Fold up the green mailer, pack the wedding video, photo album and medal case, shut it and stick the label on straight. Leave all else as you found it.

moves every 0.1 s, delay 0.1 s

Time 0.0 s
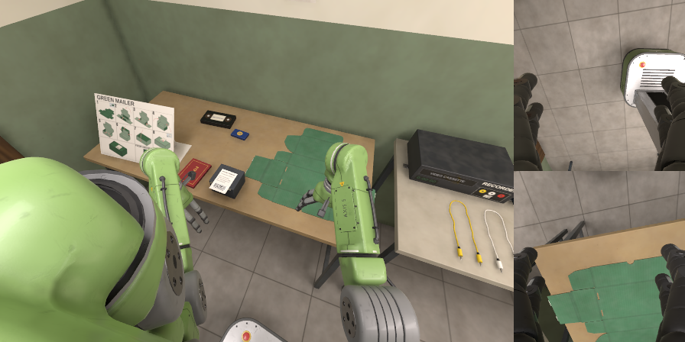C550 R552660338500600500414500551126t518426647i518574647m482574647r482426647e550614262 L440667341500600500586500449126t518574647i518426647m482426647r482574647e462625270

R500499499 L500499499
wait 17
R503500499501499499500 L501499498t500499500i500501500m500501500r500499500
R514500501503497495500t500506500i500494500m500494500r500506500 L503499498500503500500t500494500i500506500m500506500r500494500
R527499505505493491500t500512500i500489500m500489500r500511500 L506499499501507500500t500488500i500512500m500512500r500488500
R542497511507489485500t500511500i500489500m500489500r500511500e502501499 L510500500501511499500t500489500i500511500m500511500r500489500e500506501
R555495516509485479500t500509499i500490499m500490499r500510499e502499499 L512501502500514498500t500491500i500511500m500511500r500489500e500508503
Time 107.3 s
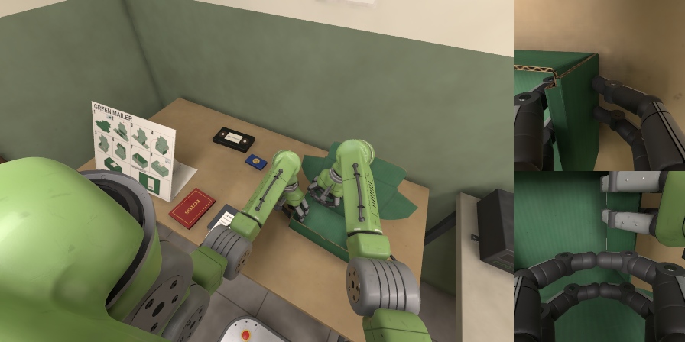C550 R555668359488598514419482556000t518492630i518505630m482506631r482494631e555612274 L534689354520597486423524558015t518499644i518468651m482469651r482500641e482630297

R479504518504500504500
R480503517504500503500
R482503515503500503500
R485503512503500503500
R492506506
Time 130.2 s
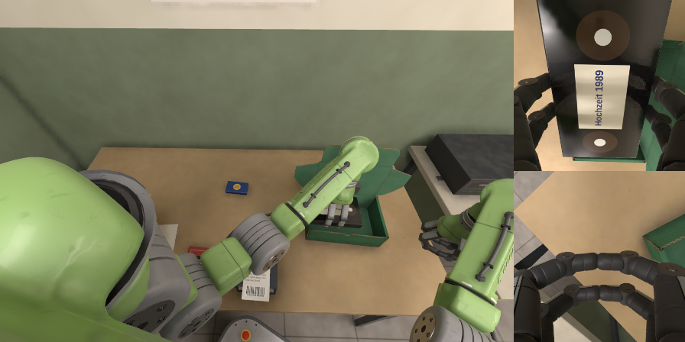C550 R625658309500600500418500558000t519493627i518504627m482505627r482494627e577614251 L562660341499600499511501599098t518559648i518445647m482445647r482559647e501615295

Rm500503502r500497502 L534501494501501499500
R498499499t500499500i500501500m500500499r500499500 L524500496
Rt500508495i500488492m500488491r500512492 L514499497
Rt500516489i500479483m500478483r500522483 L505499499
Ri500480484m500479484r500521484
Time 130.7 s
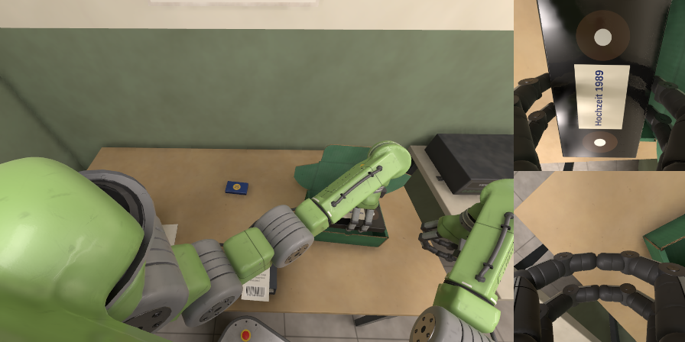C550 R624658309500600500418500558000t519493627i518504627m482505626r482494627e576614251 L576661339499600500512500599098t518559648i518445647m482445647r482559647e512611297

Rt500509495i500486490m500485490r500515490
Rt499505497i500491494m500490494r500510494
Rt499500500i500497498m500496498r500505498
Rt500496502i500503502m500502502r500498502
Rt500496502i500504502m500503502r500497502 L497499500
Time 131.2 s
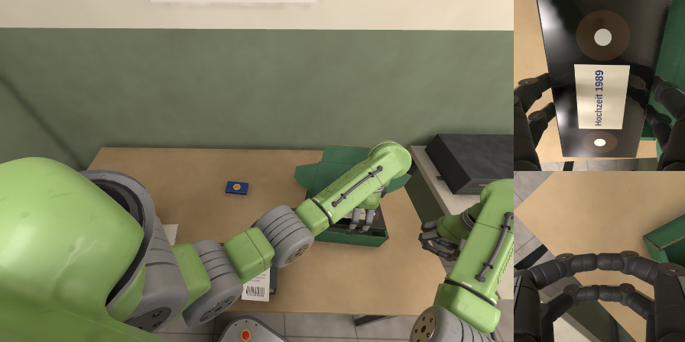C550 R624658309500600500418500558000t518492627i518505627m482505627r482494627e577614251 L576661339500600500512500599098t518559648i518445647m482445647r482559647e512611297

hold
Rt500505498i500494497m500494496r500507496
Rt500513492i500483488m500483488r500518487
Rt500517489i500477482m500478482r500523481
Rt500511492i500483487m500483487r500518486 L499499500
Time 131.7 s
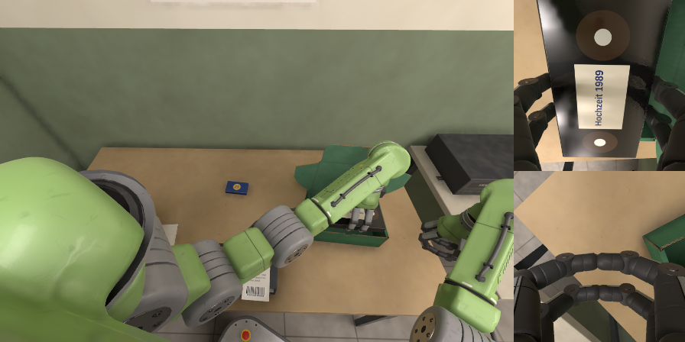C550 R624658309500600500418500558000t518494627i518505627m482505627r482494627e577614251 L576661339500600500512500599098t518559648i518445647m482445647r482559647e512611297

Rt500507496i500488492m500488492r500512491 L499502505
Rt500502498i500493496m500493496r500507495 L500507512
Rt500498501i500499500m500499500r500501500 L500513516500500499500
Rt500496502i500504502m500503502r500497502 L500520516
Rt500497502m500504502r500497502 L500526511
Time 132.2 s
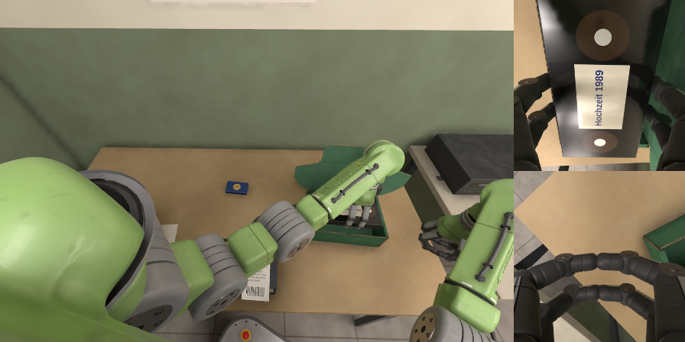C550 R624658309500600500418500558000t518492628i518505627m482506627r482493628e577614251 L577666345500600500512500599098t518559648i518445647m482445647r482559647e513611300

Rt500499500i500501500m500501500r500500499 L499530504
Rt500508495i500488492m500488492r500512491 L498531500
Rt500516489i500478483m500478483r500522483 L498531499
Ri500480484m500479483r500521484 L499526499
Rt500509494i500486490m500484489r500515490 L499520499
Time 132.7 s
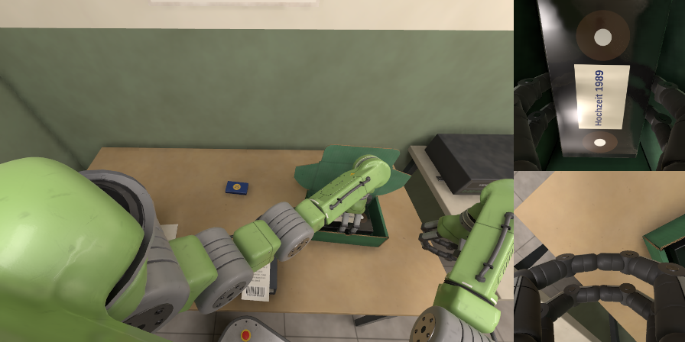C550 R624658309500600500418500558000t518494627i518505627m482506627r482494626e577614251 L577683347500600500512500599098t518559648i518445647m482445647r482559647e514615302

Rt501505497i500491494m500490494r500510494 L499514499
Rt501500500i500497498m500495498r500504498 L499511499
Rt500496502i500503502m500502502r500498502 L498506499
Rt500496502i500504502m500503502r500497502
L498502499
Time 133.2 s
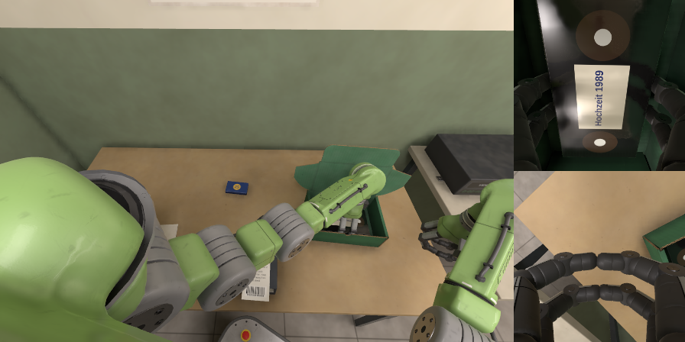C550 R624658309500600500418500558000t519491628i518506628m482507628r482493628e577614251 L577689347500600500512500599098t518559648i518445647m482445647r482559647e514616302

Rt500505497i500494496m500494495r500506496
Rt500513492i500482488m500482487r500517488 Lt500490502i500520501m500521501r500477501
Rt500517489i500477482m500477481r500522482 Lt500495501i500508501m500509501r500490501
Rt500511493i500483488m500481487r500518487 Lt500501500i500499500m500499500r500501500
Rt500507496i500488492m500486491r500513491 Li500499500m500499500r500501500
Rt500502498i500493496m500493496r500507496 Lt500502500i500499500m500499500r500502500
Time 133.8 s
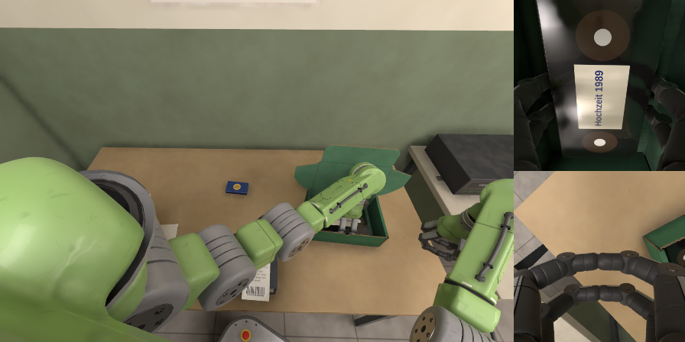C550 R624658309500600500418500558000t519494627i518505627m482505627r482494626e577614251 L577689347500600500512500599100t518560648i518444647m482444647r482559647e515616303

Rt500498501i500499500m500499500r500501500 L498501499t500502500i500498500m500498500r500502500
Rt500496502i500504502m500503502r500497502 Lt500503500i500497500m500497500r500503500
Rt500497502r500497502
Rt500499500i500501500m500500499r500500499 Lt500501499i500497500m500496500r500501500
Rt500508495i500488492m500488492r500512492 Li500497500r500499500
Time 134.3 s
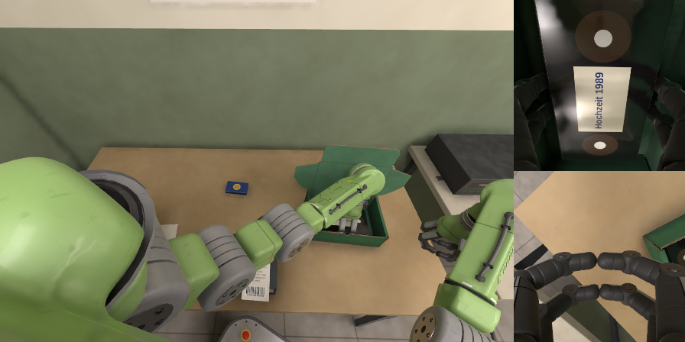C550 R624658309500600500418500558001t519490629i518507628m482508629r482492628e577614251 L577690347500600500512500599107t518564648i518441647m482441647r482563647e514617302

Rt500516489i500478483m500478483r500522483 Lt500499499m500497500r500499500
Rm500479484r500521484
Rt500509494i500486490m500484489r500515490
Rt499505497i500491494m500490494r500510494
Rt499500500i500497498m500496498r500504498
Rt500496502i500503502m500502502r500498502 L499493499i500499499
Rt500496502i500504502m500503502r500497502 L499485499
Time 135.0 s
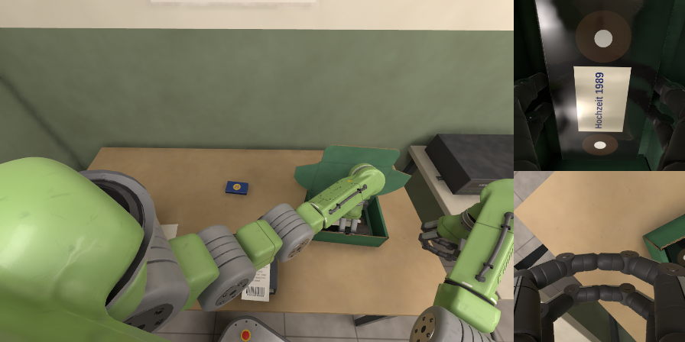C550 R624658309500600500418500558000t518493627i518505627m482505627r482494627e577614251 L577690347500600500512500599109t518563647i518438647m482437647r482563647e514617302

L498476499
Rt500505498i500494497m500493496r500506496 L498468500
Rt500513492i500482488m500483487r500517488 L498462500
Rt500517488i500477481m500477480r500523481 L499458500
Rt500512492i500483487m500482486r500518487 L498463499
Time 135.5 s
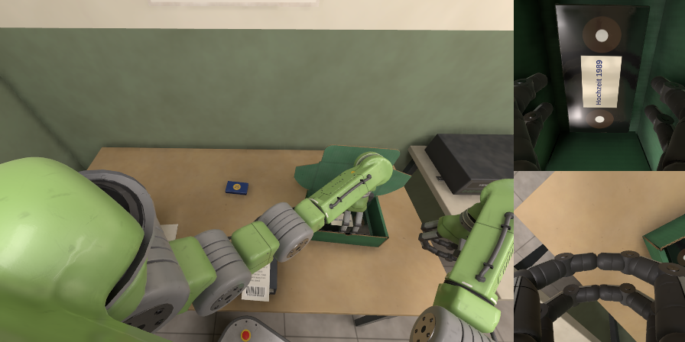C550 R624658309500600500418500558000t518493628i518504627m482505627r482494627e577614251 L577676347501600501512499599110t518563647i518437646m482437647r482563647e513614301

Rt500507496i500488492m500487492r500512492 L499470500
Rt500503498i500493496m500493496r500507496 L499483500
Rt500498501i500499500m500499500r500501500 L499493500
Rt500496502i500504502m500503502r500497502
Rr500497502
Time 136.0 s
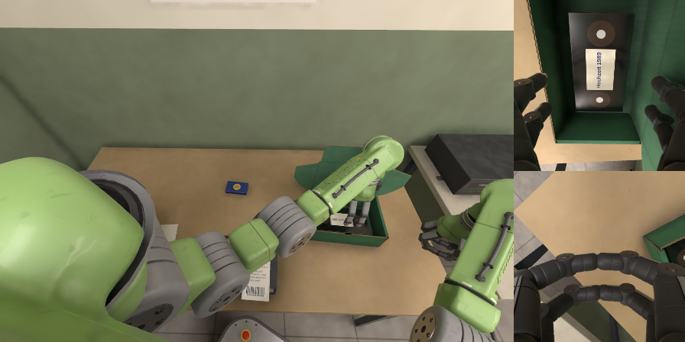C550 R624658309500600500418500558000t518493628i518504627m482506628r482494627e577614251 L577663347500600500512500599110t518563647i518437646m482437647r482563647e514609302

Rt500499500i500501500m500500499r500499500 L498499499t500502500i500498500m500498500r500502500
Rt500508495i500488492m500488492r500512492 L492500499500499500500t500508500i500493500m500493500r500508500
Rt500515489i500479483m500478483r500522483 L484501500500496500500t500509500i500489500m500489499r500511499
Rt500514490i500480484m500479484r500521484 L473502501499493500500t500508500i500492500r500508500
Rt500509494i500486490m500485489r500516489 L465503502500490500500m500496500
